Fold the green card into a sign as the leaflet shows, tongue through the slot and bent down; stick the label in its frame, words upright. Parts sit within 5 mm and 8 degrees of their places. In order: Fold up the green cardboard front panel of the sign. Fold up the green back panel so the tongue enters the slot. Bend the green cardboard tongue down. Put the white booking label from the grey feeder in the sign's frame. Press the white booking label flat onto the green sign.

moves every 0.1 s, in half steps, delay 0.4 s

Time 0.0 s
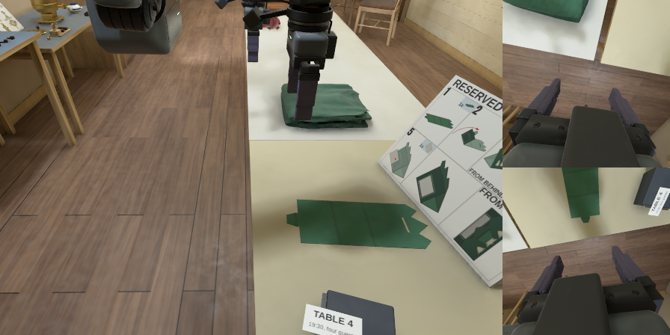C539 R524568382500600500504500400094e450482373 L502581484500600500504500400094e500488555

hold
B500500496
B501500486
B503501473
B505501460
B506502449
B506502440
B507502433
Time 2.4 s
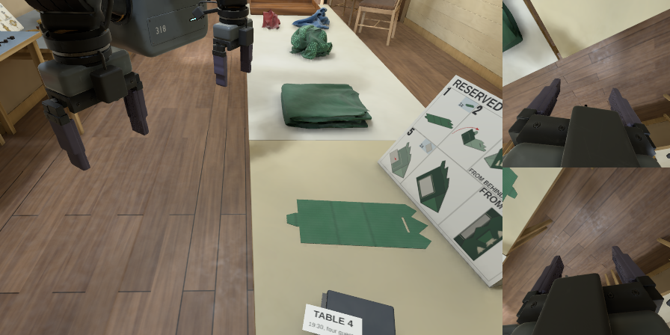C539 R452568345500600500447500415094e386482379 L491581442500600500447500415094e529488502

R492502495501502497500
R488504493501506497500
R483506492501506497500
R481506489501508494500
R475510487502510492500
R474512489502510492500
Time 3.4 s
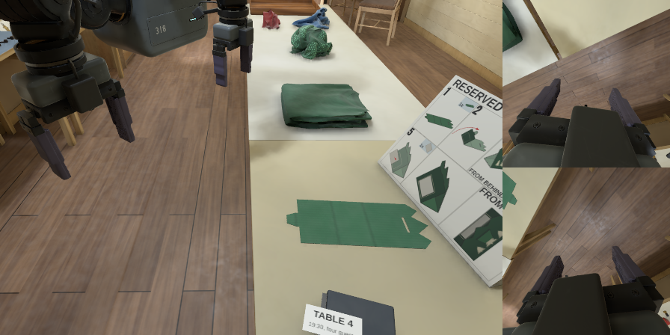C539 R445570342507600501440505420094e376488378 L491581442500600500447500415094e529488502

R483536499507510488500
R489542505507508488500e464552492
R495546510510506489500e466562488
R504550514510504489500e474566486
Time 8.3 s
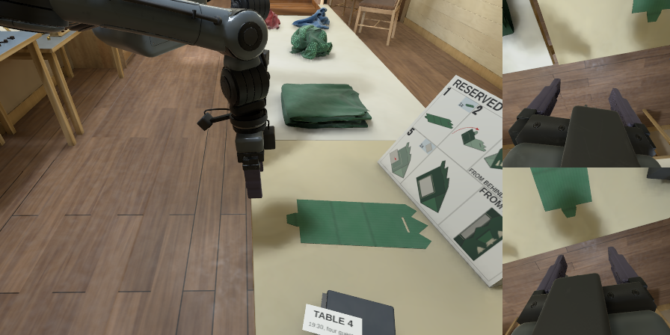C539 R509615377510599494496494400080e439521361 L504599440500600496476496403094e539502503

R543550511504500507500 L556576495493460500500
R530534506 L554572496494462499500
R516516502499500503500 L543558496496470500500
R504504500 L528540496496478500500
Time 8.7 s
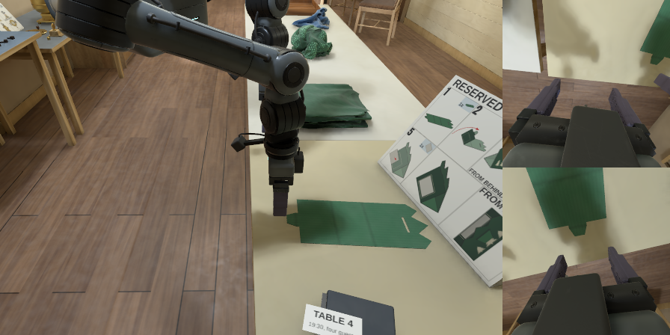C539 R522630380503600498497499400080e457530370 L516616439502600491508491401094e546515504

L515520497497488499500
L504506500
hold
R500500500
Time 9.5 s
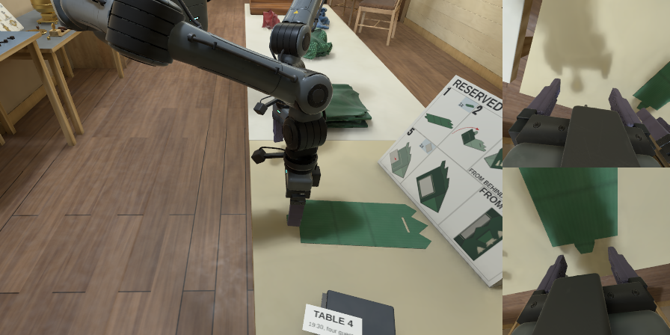C539 R528636381499600500497500400080e463533374 L528632438505599488536487408094e549526506

R500540500
R500534500
R500522500e507506503
Le498496497
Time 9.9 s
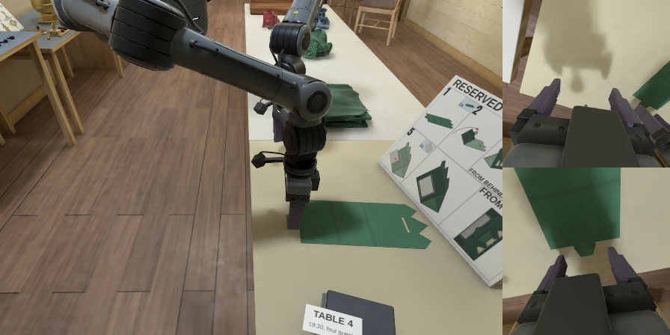C539 R528641381499600500497500400080e464537375 L528632438505599488536487408094e549526506

hold
hold
hold
R509510499500500500460
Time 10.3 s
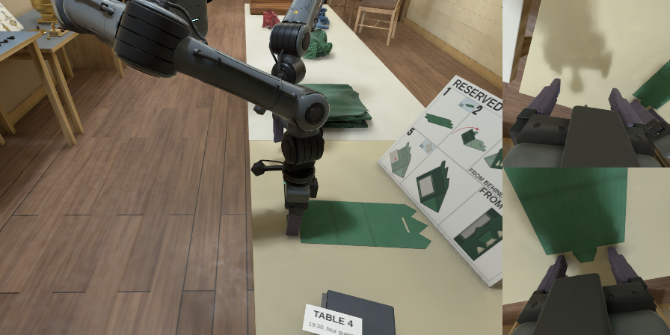C539 R528645381500600500497500400080e464538375 L528632438505599488536487408094e549526506

R517504501500500500460
R520502501499500498460
R516502502499500498463
L500500500
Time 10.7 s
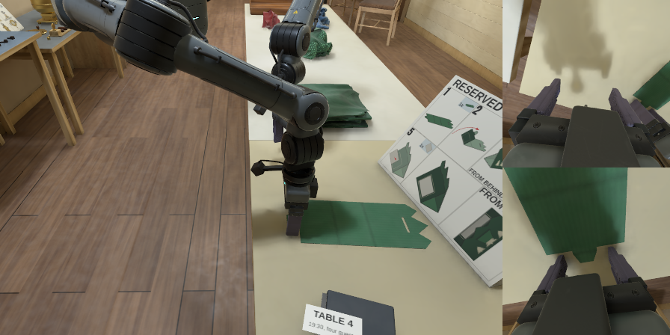C539 R528645381499600500497500400080e465537376 L528632438505599488536487408094e549525505

hold
hold
hold
R497502499500500500495
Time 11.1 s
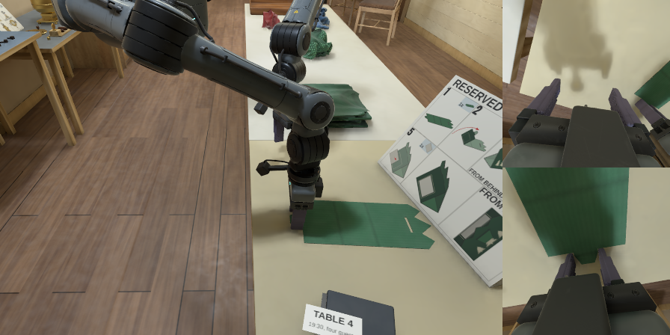C539 R531645382500600500497500400043e467538377 L528632438505599488536487408094e549525506

R494502499
R487502499500492500500
R478502500500480500500
R469502501500466500500
R461500502499454503500
R464500500498444501500
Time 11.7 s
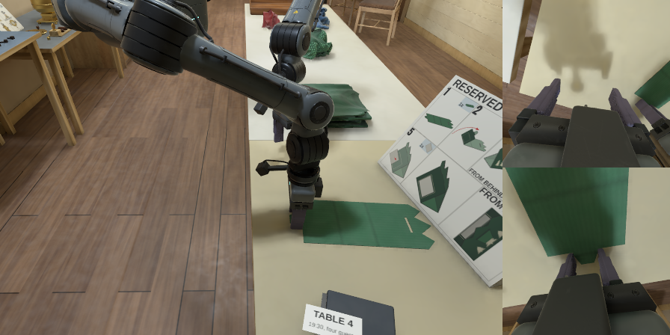C539 R530645381500600500498500400043e466537376 L528632438505599488536487408094e549525505

R472502497500440500500e480490484
R483502496501440502500e488498489
R492500495501440502500e494500494
R506500494500438500500e500508500
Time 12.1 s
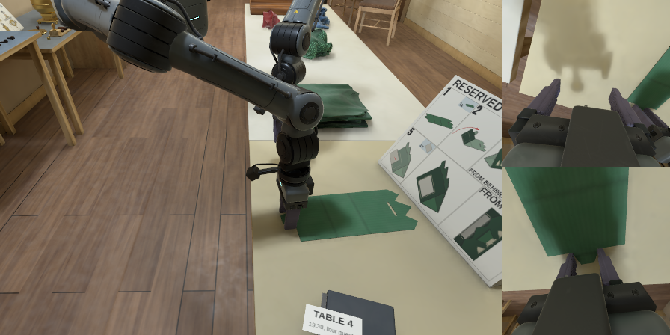C539 R524645382500600500526500404043e461534373 L528632438505599488536487408094e549525505

R517500496500438500500e509510506
R530500502500438500500e520510513
R539502501500438500500
R543502503500440500500e535510528
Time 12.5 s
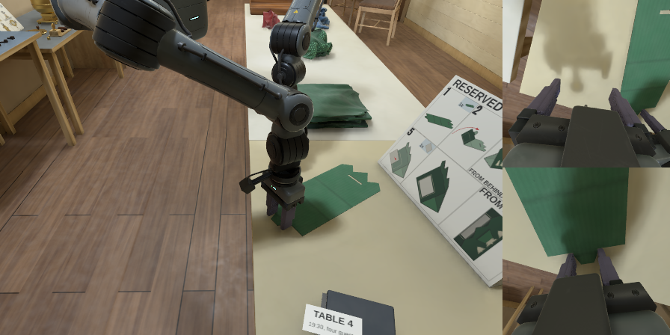C539 R520645380499600500567500426043e459534371 L528632438505599488536487408094e549526506

R549502506500440500500e539514534
R558502512502438499500e545510544
R562502515500438500500e548520552 L500502500
R561502517499442498500e545522554 L500516500
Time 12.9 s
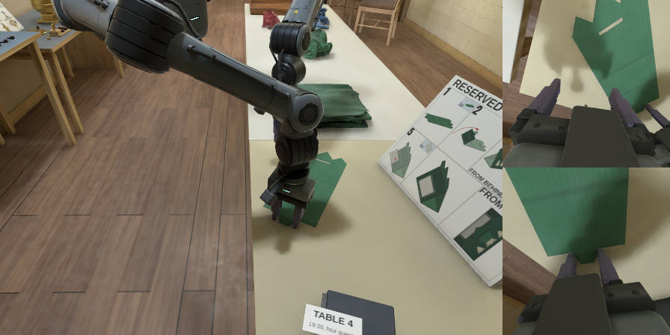C539 R527645380499600500594501465043e465536376 L528632438505599488536487408094e549525505

R555502519500450500500e543528558 L501532502
R545502514500462500500 L500540500
R528502510500474500500 L500540500
R516502506499486498500 L500532500
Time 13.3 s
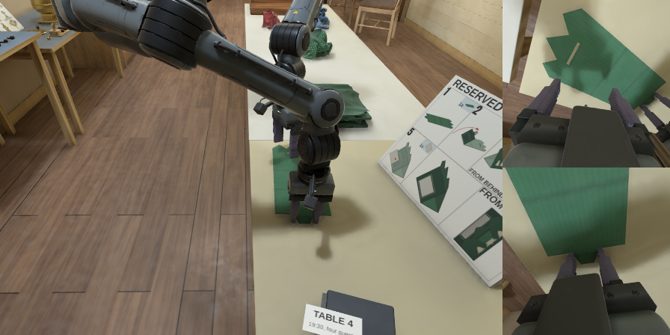C539 R540645382499600500599501511043e475540387 L528633438505599488536487408094e549527505

L501526502
R501502502 L500514500
hold
hold
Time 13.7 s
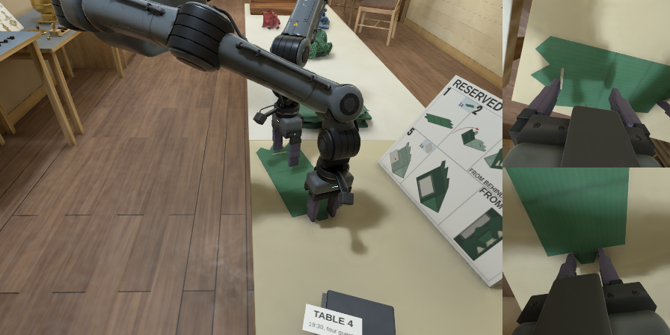C539 R548645385499600500593501536043e481543395 L528641438505599488536487407094e548532503

R498482504
R497458507 L500506500497502499500
R493436514501502502500
R491424523 L500506500
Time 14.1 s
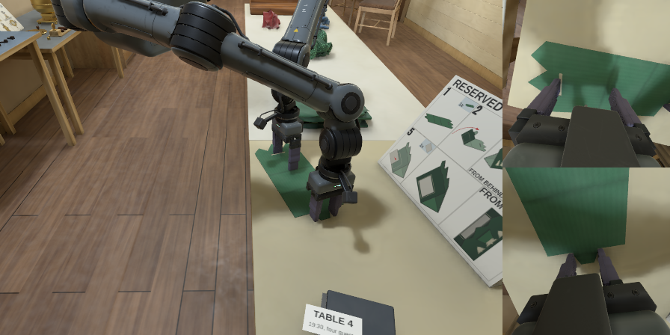C539 R548645385500600500593500537043e481543395 L528643438504599489536488407094e548532503

R487420532
R483422540
R481428548
R477440556 L500508500499500498500
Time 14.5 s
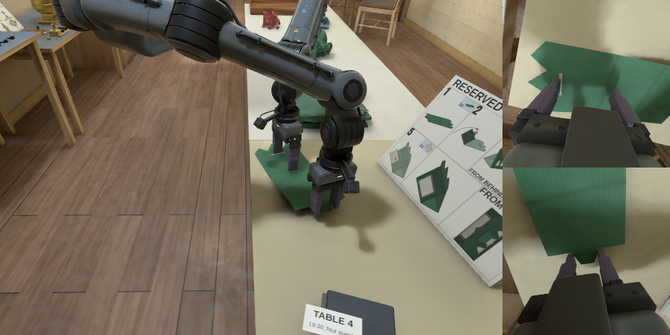C539 R548634387500600499593501536043e478534391 L528643438504599489535489407094e548532503

R474474567 L500514500509500503500
R472510571 L500518500519500507500
R477532556 L500514500519500507500
R486534533 L500510500515500505500
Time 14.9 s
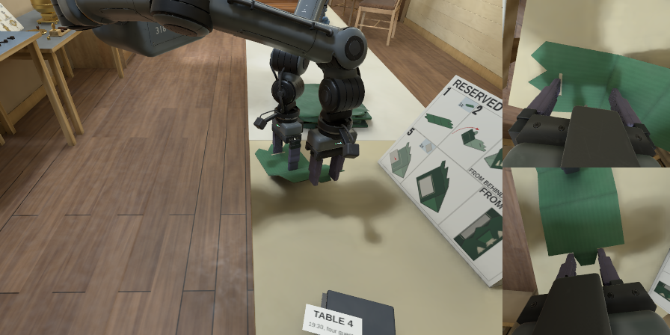C539 R545618395500600498593501536044e475523388 L528643438504599489535489407094e548532502

R494522516 L499510503
hold
hold
R498500501
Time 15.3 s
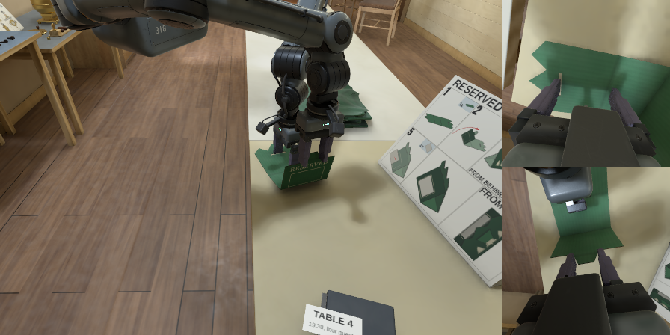C539 R540620407500600499593501536043e474525387 L528644438499600501536502407093e544534496

hold
hold
hold
R500500500500500500510
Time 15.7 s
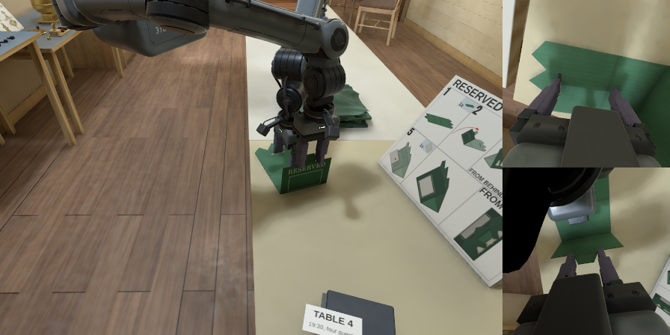C539 R540622408500600499593501536043e474526387 L528644438499600502536502407093e544534496

R500500500500500500503
hold
R498500497502510499500
R496502493503522498500
R492502488506536498500
R490498485508550497500
R489498483508558497500
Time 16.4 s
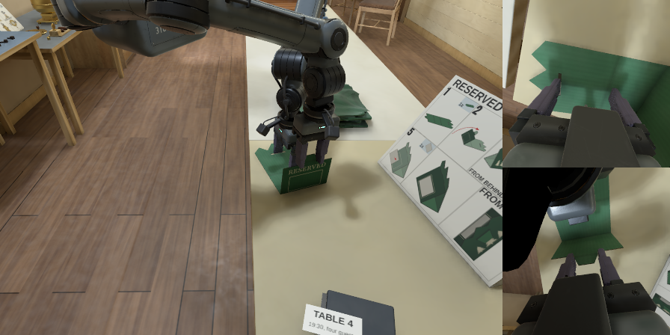C539 R540622408500600500594500535046e474526386 L528644438499600502536502407093e544534496

R489498483508562497500
R491498482508562495500
R490498480508560495500
R490498480508560497500e471510474
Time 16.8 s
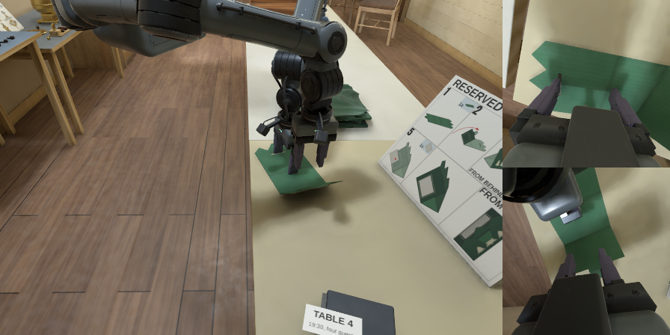C539 R538621405502600504600498504046e469529380 L528644437499600502536502407093e544534496

R491498482508560497500e469506475
R491498482509560496500
R488498482509562496500 L499508503504500502500
R490498480508562497500
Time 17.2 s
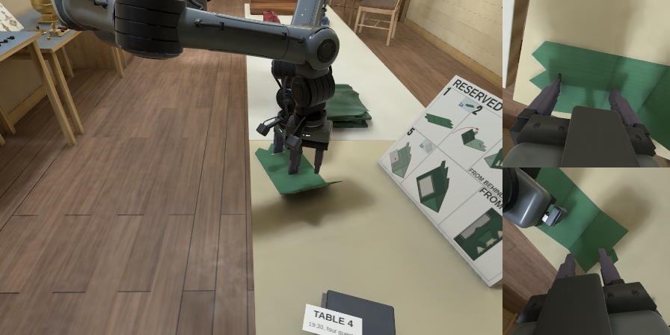C539 R536621401508599508591496458046e462532373 L528644437499600502536502407093e544534496

R491504479508560497500
R495532482507544496500
R497566485506524494500
R500574488504512495500
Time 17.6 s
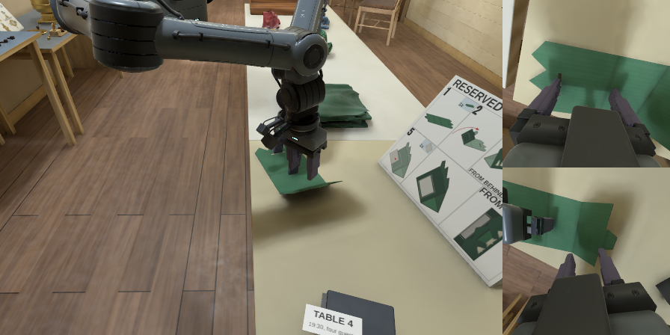C539 R534620397515598509561498421046e455536368 L528644437499600502536502407093e544534496

R500560493501504494500e494528499
R498528508502500492500
R492494524505498485500
R487474539509494473500
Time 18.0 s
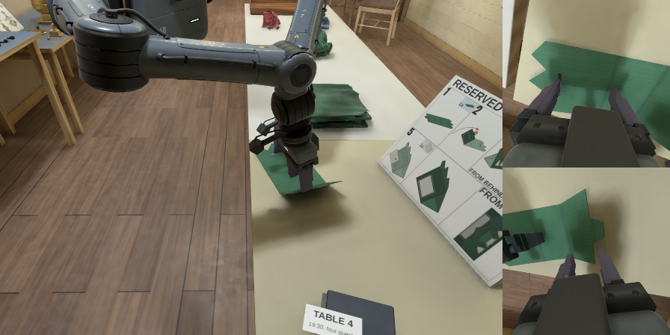C539 R533630393520598508536500407046e451544366 L528644437499600502536503407093e544534496

R482470550508488461500
R480478551505478456500
R480494546498468453500
R486510538492460455500
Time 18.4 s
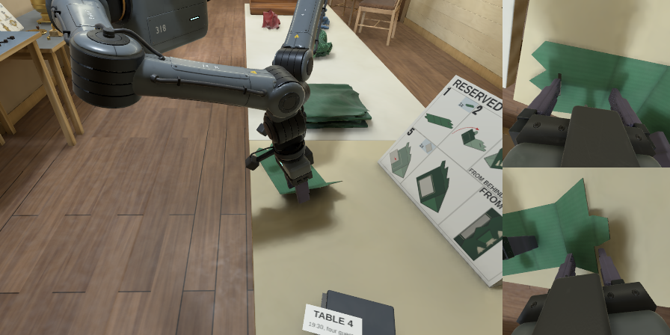C539 R532633396530595511537499407046e444546362 L528644437499600502535503407093e544534496

R494516523484456460500
R498522516479454464500e465520497
R496530517477454465500e478516500
R496532517477456468500e485522503
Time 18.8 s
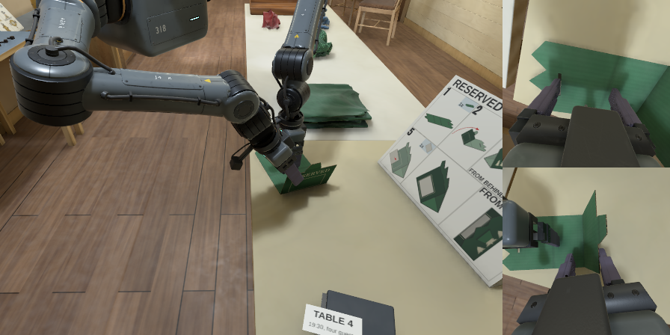C539 R529630407556580521551486415046e425552357 L528644437499600502535503407094e544534496

R498526511479460471500e491520504
R497526509483470480500
R497524507487482487500 L498508504
R499516506490490492500 L498496504
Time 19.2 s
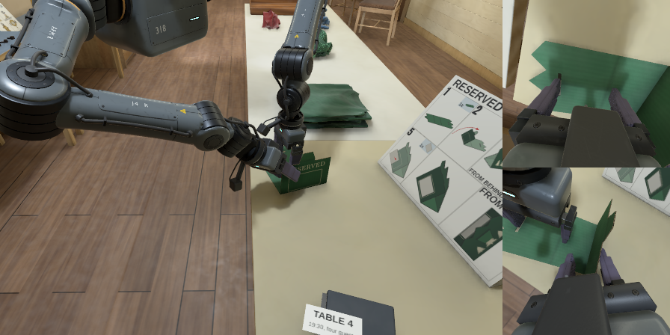C539 R528634410568567530568457441046e420557357 L528644437499600502535503407094e544534496

R498512504491492497500 L498478504
R498514504488490496500 L495458515496500498500
R497514507481486493500 L491448530487500494500
R495514508478484493500 L485458543478500493500
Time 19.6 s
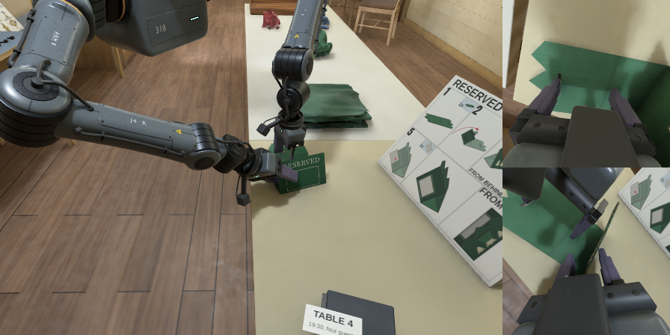C539 R528638412570561536571441461046e419559357 L528644437499600502536503407094e544533496

R495514508480484491500 L480474551472500490500
R496514505483486492500 L478484555471500488500
R498514504487490494500 L479486556472500490500
R498514501492494498500 L482486545476500492500
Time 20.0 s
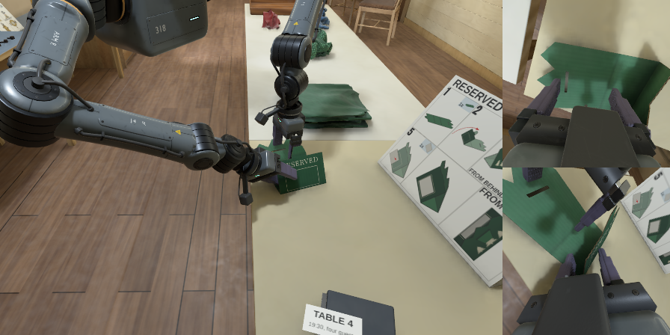C539 R527638413570561536571434474045e420558357 L527635442502600496535496407094e549526506

R498514501 L486490533482500495500
L493494519491500497500
hold
hold
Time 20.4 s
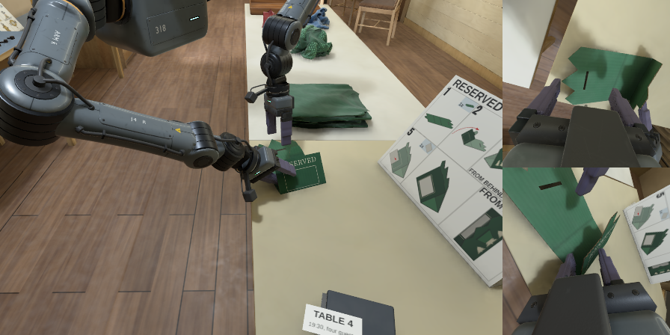C539 R527638414570561536569428487045e420558357 L522631454510596474534472410094e555525522

L500502500500500500500
hold
L500504500500500500472
R499514498501502502500 L502516499
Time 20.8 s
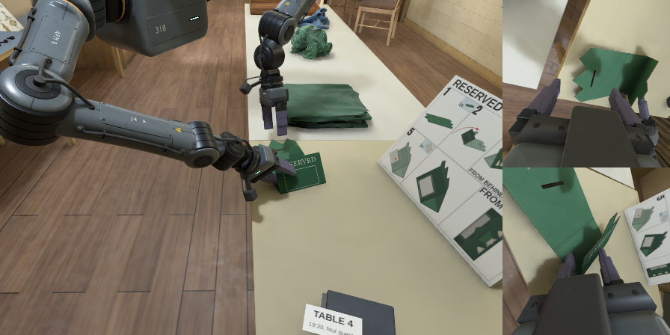C539 R527638414570561536569428488045e420558357 L521630457512594468533466412094e556525526

L502528496
L502536496
R500514500499502503500 L503534493
L504524488
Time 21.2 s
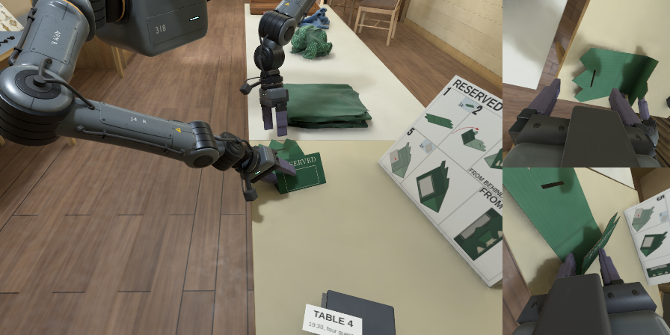C539 R527638414570561536569428488045e420558357 L521631457512594468533466412094e556527525

L506508484497500499500
L503486491494500499500
L503466493491500497500
L506448487484500494500
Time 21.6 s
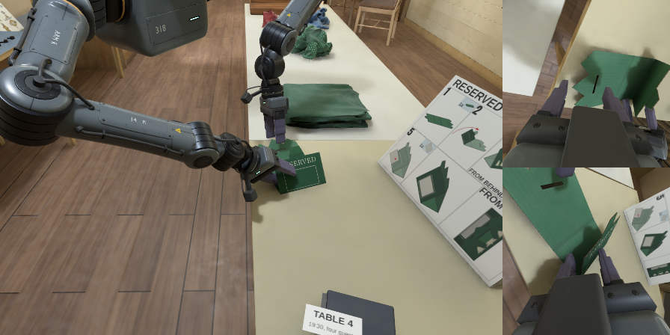C539 R527638414570561536569429487045e420558357 L522638455512594468533466412066e556532523

L509436480478500493500e501468523
L513430468475500490500
L516428459472500490500
L521432451471500488500
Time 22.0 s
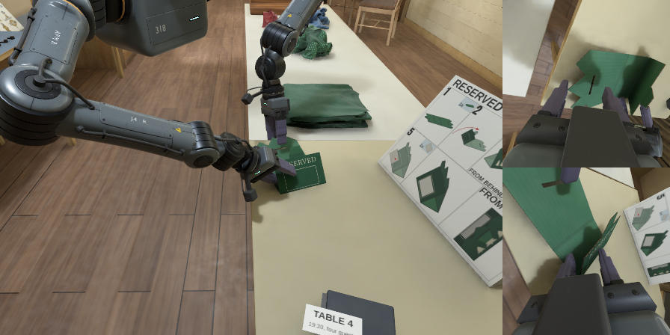C539 R527638414570561536569429487045e420558357 L523634453514592463533461414066e556529526

L520440446471500488500
L521448444469500489500
L522458443475500490500
L523472444485500495500
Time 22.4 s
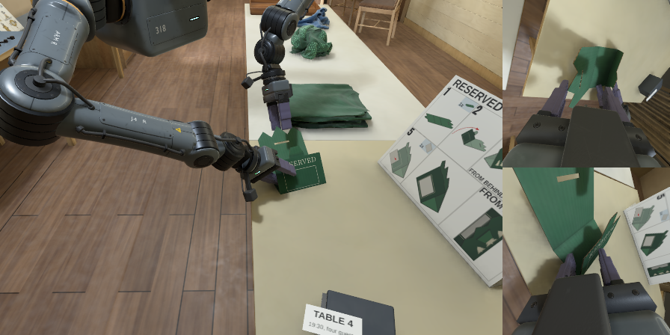C539 R527638414570561536569429487045e420558357 L526618445521582446529442424066e556523532

L520482446494500499500
L517490456
R499514498 L514496462
R501514497504504502500 L513500465
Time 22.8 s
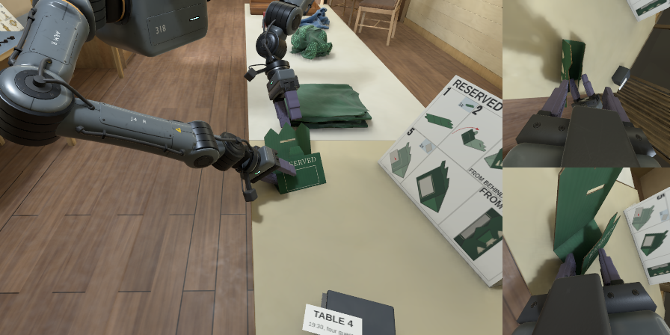C539 R527638414570561536569429487045e420558357 L531607432527568431524426437066e557525533

R500514496509510506500 L513502465e494498473
R501514494513514508500 L513504468
R503516493517516511500 L513506468
R502516492517516511500 L513510468
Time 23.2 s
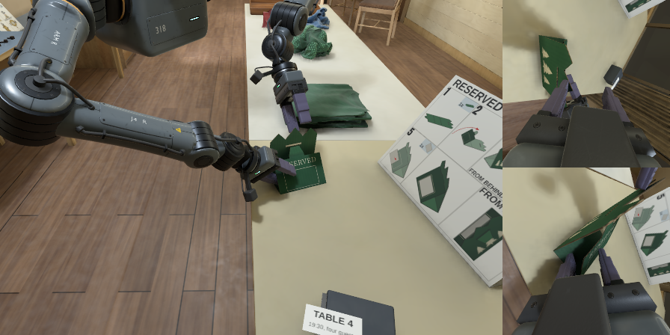C539 R527638414570561537569429487045e420558357 L534606422527567431524426437066e556525527

R500516493517516511500 L514510470
R501516494514516510500 L510512472
R500514496510512508500 L507510478
R499514498 L505506490
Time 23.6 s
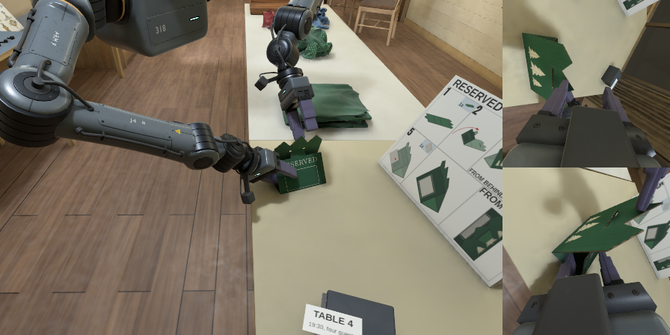C539 R527638413570561537571435472045e419559357 L537607415527567431524426437066e555525521

R499514498499504503500
hold
hold
L495508515
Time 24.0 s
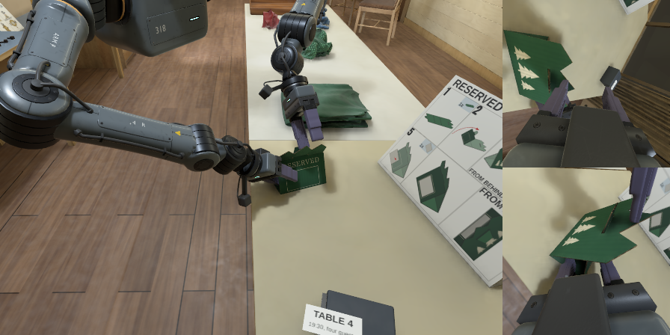C539 R528638412570561537571442460045e419560357 L539609409526567431524426437066e554527518

L490514528
L487516532
L489516526
L491522520
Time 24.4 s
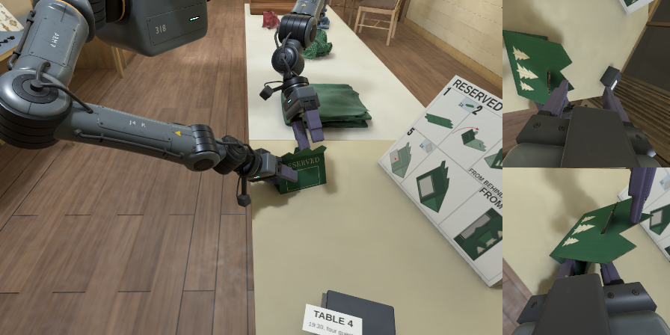C539 R528638412570561536571442460045e419560357 L539609409527567431524426437066e554527518

L494528513
L498530504
L501528497
L502524496
